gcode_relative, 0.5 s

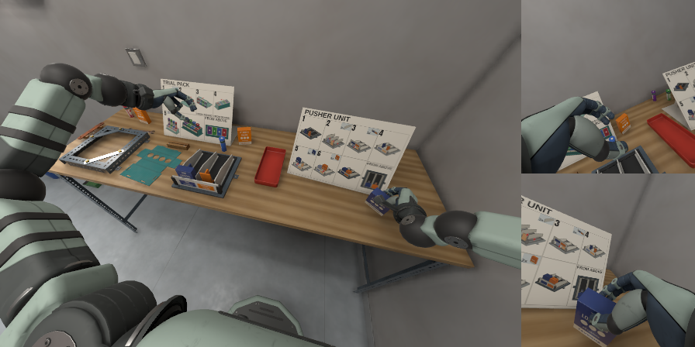R 537 -308 151, 55 21 -81, 70 -65 31, 23, tips 13 15 105, 20 51 106, 5 51 106, -8 35 48. L 583 363 338, 20 -54 -82, -98 -6 -20, 39, tips 12 -14 105, 20 -65 105, 5 -66 105, -8 -34 55. Base. Camera 131 18 636, 64 15 -75, 23 -97 0

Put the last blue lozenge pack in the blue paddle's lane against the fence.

T1 G91 G1 X-20.7 Y6.0 Z8.7 A-7.3 B-7.8 C19.8 S7.5
T1 M100 (thumb) 0.0 1.0 0.0
T1 M100 (ring) 0.0 0.9 -0.7
T2 G91 G1 X-0.1 Y-0.5 Z0.2 A0.0 B0.0 C0.0 S38.9
